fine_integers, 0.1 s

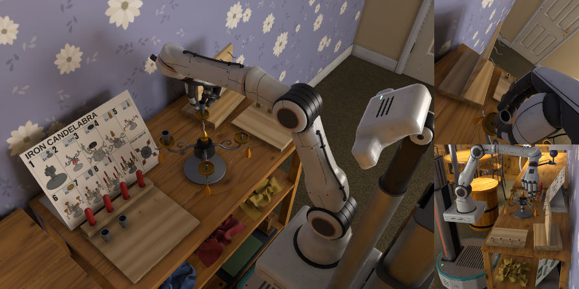R 649 -91 216, 0 0 -100, -8 -100 0, 20, tips 21 45 176, 34 87 178, 9 85 178, -14 61 79, -31 59 72. Base. Camera -103 727 1154, 44 -53 -72, -76 -65 1
64950,-9061,21612,31378,-1248,-66,1979,2106,4493,17644,3443,8667,17827,912,8538,17773,-1397,6058,7925,-3096,5920,7225,0,0,0

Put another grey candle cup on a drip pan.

64975,-9083,21127,31385,-1244,-79,493,2304,5738,17294,3275,7837,17562,821,8091,17624,-1435,6030,7936,-3039,5917,7235,0,3,0
